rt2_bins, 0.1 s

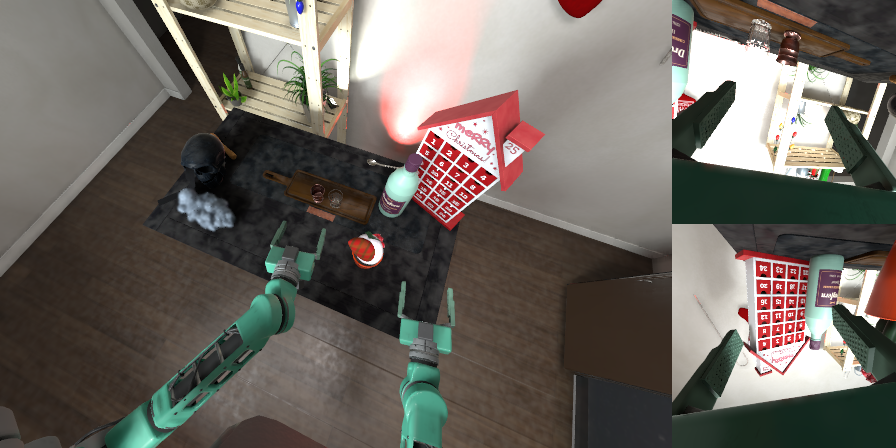R 393 -181 1044, 97 14 -19, -19 94 -29, 104. L 416 190 1067, 91 19 -37, -19 98 2, 104. Base. Head 23 69. Camera 252 21 1671, 33 14 -93, 38 -92 0

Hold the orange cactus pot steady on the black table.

0 128 128 129 122 125 130 0 127 127 129 135 128 123 0 128 128 128 128 128
